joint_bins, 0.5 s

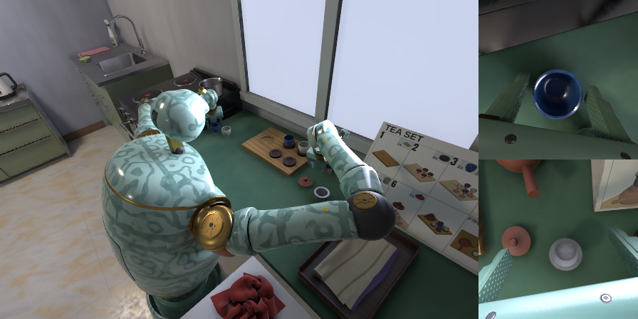R joints 135 49 -108 112 -115 86 -152, 583 -209 907, 35 6 -94, 17 -99 0, 110. L joints 119 77 -103 104 104 -103 124, 534 503 819, 16 30 -94, 90 -44 1, 64. Torso joints 149. Base. Camera 13 -567 1519, 40 66 -64, 80 -59 -12

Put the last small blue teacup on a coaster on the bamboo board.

128 128 128 128 128 128 128 255 128 128 128 127 129 127 129 135 128 128 128 128
